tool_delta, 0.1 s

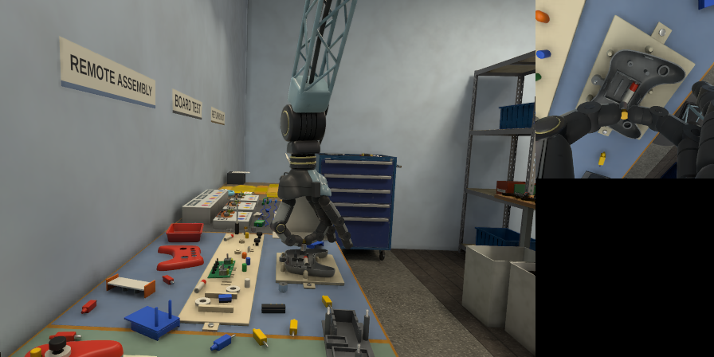R 90 240 791, 5 100 2, 92 -5 38, 6, tips 0 -16 157, 30 95 176, 0 13 159, -30 101 174. Camera 1103, 0 11 99, 100 -3 0

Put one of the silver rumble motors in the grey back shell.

R528541502500500519494t500504498i500500500m500494497r500500500
